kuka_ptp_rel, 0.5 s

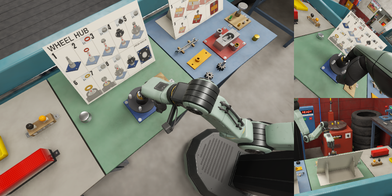R joints -16 22 114 -18 -103 21, 637 114 143, 0 0 -100, 97 -24 0, 28, tips 20 24 149, 19 88 150, 8 53 89, -14 48 80. Torso joints 649. Camera 555 319 709, 18 -35 -92, -87 -49 1

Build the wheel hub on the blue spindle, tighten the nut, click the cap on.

PTP_REL {A1 4.08, A2 5.31, A3 -9.37, A4 2.50, A5 4.84, A6 -1.68}
GRIP(27.5)
